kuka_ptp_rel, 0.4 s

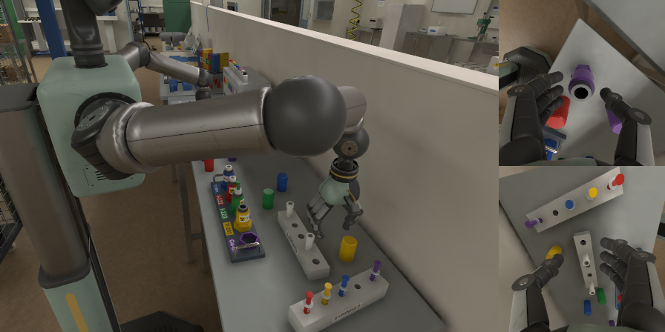R joints 120 50 -126 102 -74 16 -26, 527 -333 221, 0 1 -100, -96 28 0, 57, tips 0 -38 145, 23 36 147, 0 36 146, -23 36 146. L joints 106 73 -128 92 -69 5 -50, 449 517 86, -3 -2 -100, 93 36 -4, 57, tips 0 38 145, 23 -37 146, 0 -37 146, -23 -37 146. Torso joints 824. Base. Camera 84 -775 721, 37 79 -49, 91 -41 2

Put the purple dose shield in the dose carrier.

R: PTP_REL {A1 -0.13, A2 0.08, A3 -0.04, A4 0.12, A5 0.14, A6 -0.18, A7 0.07}
R: GRIP(56.0)
L: PTP_REL {A1 -5.81, A2 -0.55, A3 3.01, A4 -1.67, A5 2.49, A6 -0.97, A7 -0.64}
L: GRIP(50.0)
L: SET_thumb({thumb_x 0.0, thumb_y -2.8, thumb_z -0.1})
L: SET_index({index_x 0.0, index_y 0.5, index_z 0.0})
L: SET_middle({middle_x 0.0, middle_y 0.5, middle_z 0.0})
L: SET_ring({ring_x 0.0, ring_y 0.5, ring_z 0.0})
SET_torso({t1 1.6})
